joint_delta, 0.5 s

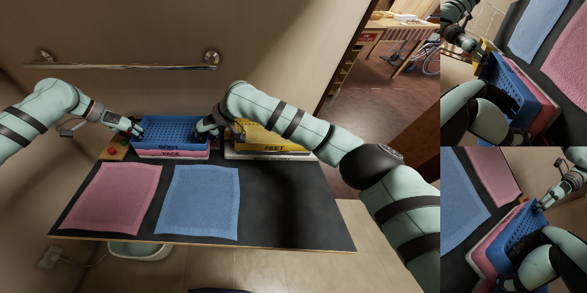R joints 89 28 -55 77 99 -72 -14, 606 73 82, 26 0 -96, 0 100 0, 24, tips 13 21 105, 18 58 105, 3 58 105. L joints 64 73 -37 79 137 -86 -56, 605 328 81, 26 1 -97, -1 100 0, 24, tips 12 -21 105, 17 -57 106, 3 -58 105. Torso joints 129. Base. Head 3 32. Camera 233 7 470, 66 4 -75, 5 -100 -1

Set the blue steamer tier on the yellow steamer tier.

R499500500500499501500489t500506500i500495500m500495500 L501500500499500499500490t501495500i500506500m500505500 B500500500 E500499
